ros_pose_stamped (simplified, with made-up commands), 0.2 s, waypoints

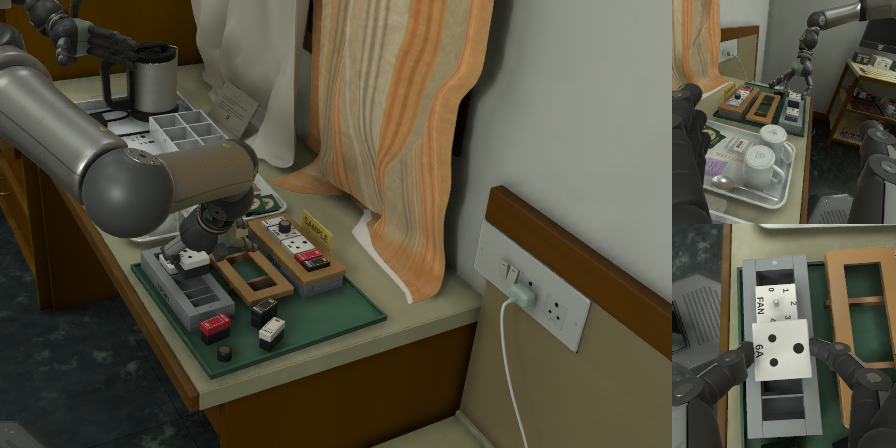R 351 -336 98, 21 55 -81, 95 -32 3, 40, tips 0 -32 144, 23 104 128, 0 26 146, -23 104 128. L 511 106 284, -19 -98 -7, -98 18 10, 126, tips 0 76 145, 23 -74 147, 0 -74 147, -23 -74 147. Camera -506 -1253 927, 69 50 -52, 62 -78 8
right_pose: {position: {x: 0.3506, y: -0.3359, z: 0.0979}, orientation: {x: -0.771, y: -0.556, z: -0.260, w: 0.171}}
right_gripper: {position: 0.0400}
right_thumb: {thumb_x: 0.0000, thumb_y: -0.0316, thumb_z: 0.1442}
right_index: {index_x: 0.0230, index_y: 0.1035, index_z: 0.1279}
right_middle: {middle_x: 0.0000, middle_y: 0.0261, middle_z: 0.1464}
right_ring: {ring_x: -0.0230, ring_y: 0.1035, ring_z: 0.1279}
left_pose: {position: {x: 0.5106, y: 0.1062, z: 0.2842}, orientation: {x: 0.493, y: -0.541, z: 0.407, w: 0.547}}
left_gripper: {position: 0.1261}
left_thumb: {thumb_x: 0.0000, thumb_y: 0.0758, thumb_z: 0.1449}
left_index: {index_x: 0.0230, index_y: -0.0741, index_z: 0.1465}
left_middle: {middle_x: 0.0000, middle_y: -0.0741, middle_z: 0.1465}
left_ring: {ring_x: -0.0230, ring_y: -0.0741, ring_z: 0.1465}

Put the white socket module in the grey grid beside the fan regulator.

right_pose: {position: {x: 0.3481, y: -0.3348, z: 0.0944}, orientation: {x: -0.774, y: -0.551, z: -0.260, w: 0.170}}
right_gripper: {position: 0.0250}
right_thumb: {thumb_x: 0.0000, thumb_y: 0.0004, thumb_z: 0.1322}
right_index: {index_x: 0.0230, index_y: 0.1038, index_z: 0.1277}
right_middle: {middle_x: 0.0000, middle_y: -0.0209, middle_z: 0.1188}
right_ring: {ring_x: -0.0230, ring_y: 0.1038, ring_z: 0.1277}
left_pose: {position: {x: 0.5108, y: 0.1061, z: 0.2842}, orientation: {x: 0.492, y: -0.541, z: 0.408, w: 0.547}}
